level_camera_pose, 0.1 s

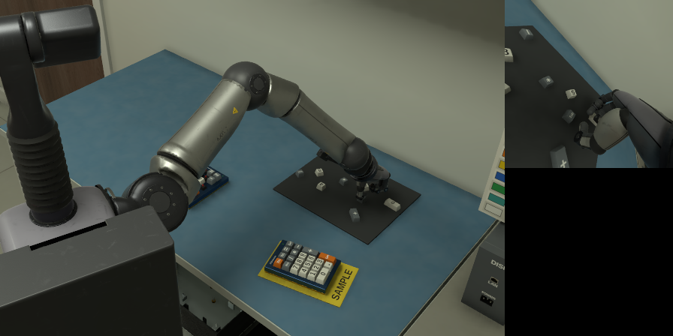R 282 953 1095, 0 100 0, 78 0 63, 8, tips 15 24 90, 15 54 91, 5 36 63, -8 34 55. Base. Camera 1787, 1 62 78, 100 -1 0
R570738524500600500578500563008t500500500i500500500m500500500r500500500 B500500500

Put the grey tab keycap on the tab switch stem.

R569739526500600500574500568008r500499499
